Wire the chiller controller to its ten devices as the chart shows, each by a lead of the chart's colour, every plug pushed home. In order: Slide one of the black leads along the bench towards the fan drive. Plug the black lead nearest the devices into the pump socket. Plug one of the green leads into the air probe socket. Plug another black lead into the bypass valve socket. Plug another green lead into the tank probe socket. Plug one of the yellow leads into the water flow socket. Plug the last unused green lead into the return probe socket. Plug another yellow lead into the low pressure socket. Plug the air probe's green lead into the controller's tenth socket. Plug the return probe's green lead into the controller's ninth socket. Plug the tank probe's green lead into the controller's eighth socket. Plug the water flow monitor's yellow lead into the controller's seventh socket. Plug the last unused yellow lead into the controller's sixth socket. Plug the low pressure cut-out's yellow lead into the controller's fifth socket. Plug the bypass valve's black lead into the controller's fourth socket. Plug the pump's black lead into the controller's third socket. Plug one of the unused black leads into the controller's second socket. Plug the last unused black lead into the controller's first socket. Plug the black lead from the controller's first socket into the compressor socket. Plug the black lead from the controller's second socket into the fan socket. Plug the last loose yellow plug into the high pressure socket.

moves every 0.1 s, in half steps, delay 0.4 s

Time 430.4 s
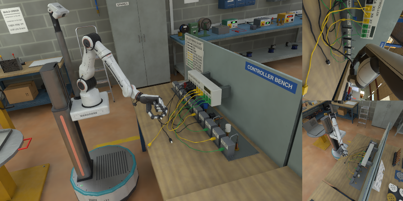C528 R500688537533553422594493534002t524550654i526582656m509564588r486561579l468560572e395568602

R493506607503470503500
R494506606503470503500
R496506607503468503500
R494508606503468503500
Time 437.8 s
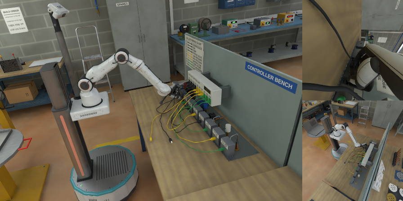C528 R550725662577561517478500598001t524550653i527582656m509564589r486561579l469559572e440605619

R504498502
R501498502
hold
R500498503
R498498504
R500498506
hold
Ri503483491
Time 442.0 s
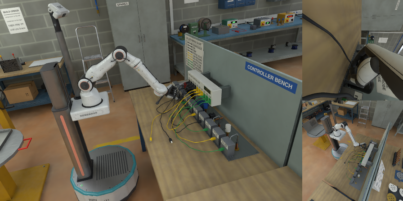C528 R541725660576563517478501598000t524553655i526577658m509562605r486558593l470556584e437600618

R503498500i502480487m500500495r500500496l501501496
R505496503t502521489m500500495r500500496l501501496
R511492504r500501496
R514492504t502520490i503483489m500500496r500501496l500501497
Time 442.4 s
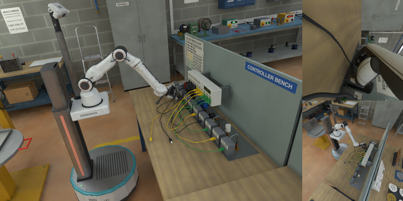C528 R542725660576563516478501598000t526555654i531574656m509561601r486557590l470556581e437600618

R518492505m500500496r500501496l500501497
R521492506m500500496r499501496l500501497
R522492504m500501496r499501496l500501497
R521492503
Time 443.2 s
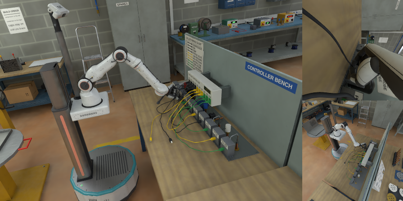C528 R543726661575564517478500598000t526556653i527573655m509562591r486559581l469558573e438602619

R500498500t501519491i503483490
R499498498t501513494i502490493m500500503r500499502l501499502
Rt500501499i500502499m500498510r500499505l501497508
Rt499493501i498511501m499500509r500499509l501498507
Rt499491502i499511502m500499506r500498507l501498509
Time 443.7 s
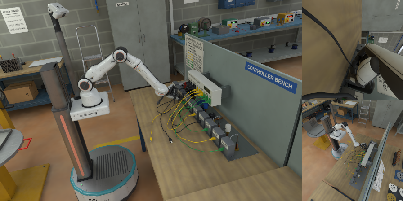C528 R543726661576563517478500598000t526556653i527574655m509564590r486560580l469559572e438602618

Rt499492502i498510501m500500503r500499503
Rt499496501i499504500m500500503r500500503l501499504
Ri499500500m500500503r500500503l500500502
Rt500501500i500498500m500500503
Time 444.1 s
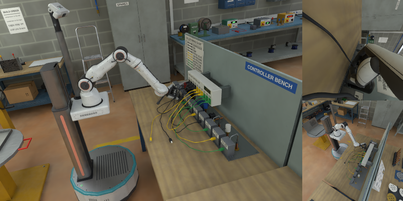C528 R543726660576563517478500598000t525552653i526581656m509563599r486559587l469556579e438602618

R493490498m500500503r500500502
R487480498m499500503r500499502
R482470497
R473464497
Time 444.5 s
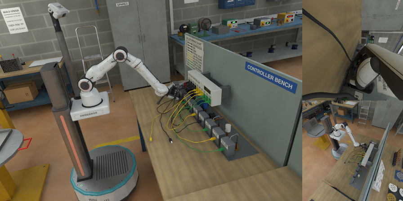C528 R543726660576563517478501598007t524546655i525587657m509562602r486558591l470555584e438602618

R459460499m500500501
R443456502500500503500t500497500i500503500
R428450502t500496500i500504500
R415444500501504502500
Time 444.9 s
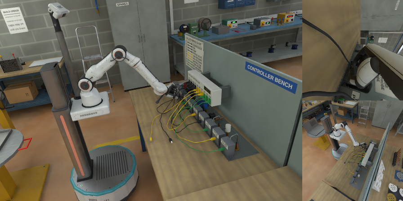C528 R541722660576563517478501598005t524548655i525586657m509562605r486557593l470555585e436598618

R412444487501510502500
R411446471500514503500
R416450456500518503500
R421454447498524501500
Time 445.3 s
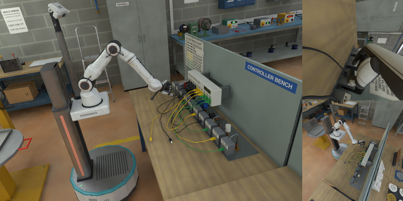C528 R527711660576563516479500598009t524545655i525589657m509562606r486557593l470555585e422583618

R428456438498528501500
R431458433498530501500
R447468421498534501500
R469482410498536501500
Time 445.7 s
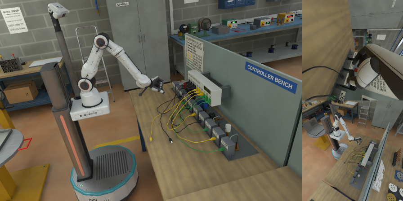C528 R509700653577564507491500600011t524544655i525590657m509562606r486557593l470555585e402570617

R495496400500536503500
R511504397500536503500
R521508397498536504500
R524510397497536503500
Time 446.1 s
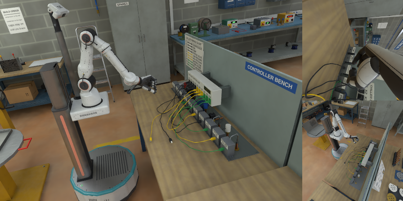C528 R496692636576564490514500599011t524544655i525590657m509562606r486557593l470555585e384563616

R524510397497534503500
R523510395498534504500
R524506394500534503500
R524508397498534501500
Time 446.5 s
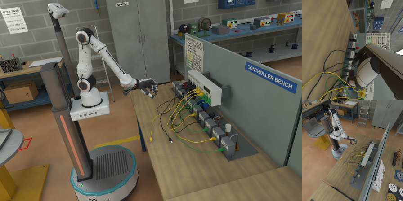C528 R498693613570566471538499592011t524544655i525590657m509562606r486557593l470555585e385563613

R523508395498534501500
R523510395498532501500
R524508394500530500500
R525508395500530500500
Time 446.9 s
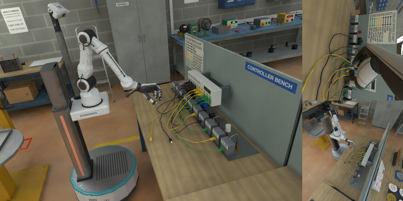C528 R502696590559567456559500581011t524544655i525590657m509562606r486557593l470555585e390565609

R524508394500530500500
R523510395500530500500
R521512397500528500500
R520516395503528500500
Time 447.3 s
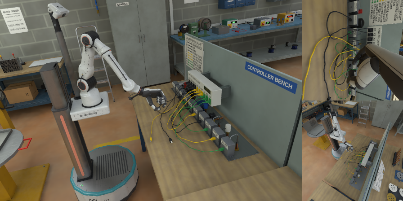C528 R506698567547569445576500565011t524544655i525590657m509562606r486557593l470555585e397568603

R518522396503528500500
R518528399503526500500
R514528413502522499500
R511526427502518499500
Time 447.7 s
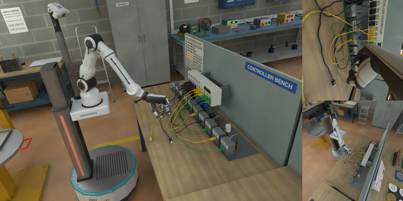C528 R510701544534570437588500548011t524544655i525590657m509562606r486557593l470555585e404574596

R505518451500512500500
R503510470499508498500
R502502487
R499500496499502498500
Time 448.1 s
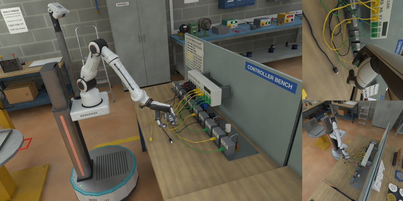C528 R513708524522573435595499532011t524544655i525590657m509562606r486557593l470555585e411581588

hold
hold
hold
hold
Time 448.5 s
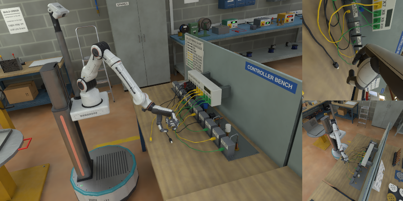C528 R514710518519573434596499527011t524544655i525590657m509562606r486557593l470555585e413583586

hold
R498498504
hold
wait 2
R500508503497500500500
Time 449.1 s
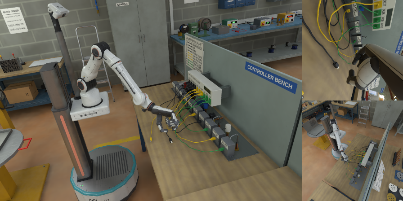C528 R514710518519573434596499526011t524544655i525590657m509562606r486557593l470555585e413583586

R498520504493500498500
R498542507486502496500
R497556508482504495500
R495556507483502496500
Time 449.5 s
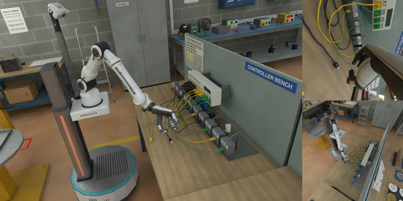C528 R514710518519572434596499526011t524544655i525590657m509562606r486557593l470555585e413583586

R495546504487502498500
R497536503493500498500
R497532503496500498500
R498524501
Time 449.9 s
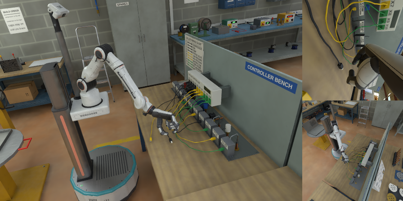C528 R514720519519565427597499525011t524544655i525590657m509562606r486557593l470555585e420590585

R498520501
hold
R498500501
hold
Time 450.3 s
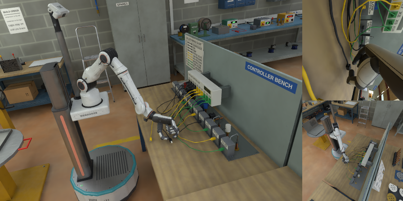C528 R514728519520561424597499524011t524544655i525590657m509562606r486557593l470555585e425596583

hold
hold
R497500500
R497502500
